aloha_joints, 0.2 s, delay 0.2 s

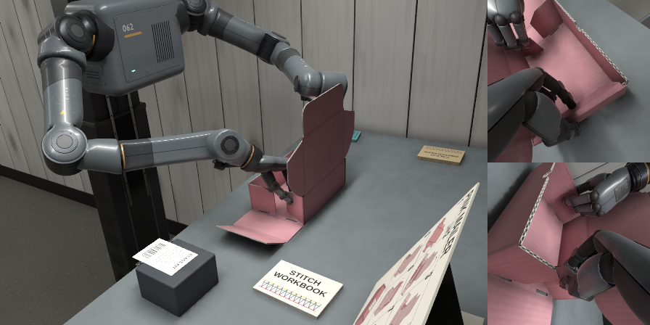R joints 27 40 -57 102 26 -34 -13, 578 -34 57, 50 -2 -87, 28 95 13, 0, tips 17 40 122, 24 53 124, 6 53 124, -13 52 121. L joints 43 45 -52 91 72 -76 -44, 560 172 58, -1 37 -93, -2 93 37, 10, tips 17 -27 123, 25 -64 124, 6 -44 71, -13 -40 63. Torso joints 693. Base. Camera 1090 -874 627, -55 71 -43, 81 58 -8
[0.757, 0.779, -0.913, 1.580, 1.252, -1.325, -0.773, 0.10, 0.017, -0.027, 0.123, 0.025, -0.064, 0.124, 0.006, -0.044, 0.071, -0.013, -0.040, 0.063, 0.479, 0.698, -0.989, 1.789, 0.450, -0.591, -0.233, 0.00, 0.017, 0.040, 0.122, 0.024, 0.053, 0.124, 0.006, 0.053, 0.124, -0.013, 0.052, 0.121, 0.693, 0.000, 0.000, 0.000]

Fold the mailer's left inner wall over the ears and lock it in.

[0.733, 0.795, -0.882, 1.570, 1.295, -1.301, -0.831, 0.00, 0.018, -0.035, 0.122, 0.024, -0.055, 0.122, 0.006, -0.044, 0.070, -0.013, -0.041, 0.062, 0.485, 0.692, -0.996, 1.775, 0.462, -0.588, -0.237, 0.00, 0.022, 0.067, 0.109, 0.022, 0.031, 0.111, 0.006, 0.050, 0.122, -0.013, 0.048, 0.120, 0.693, 0.000, 0.000, 0.001]
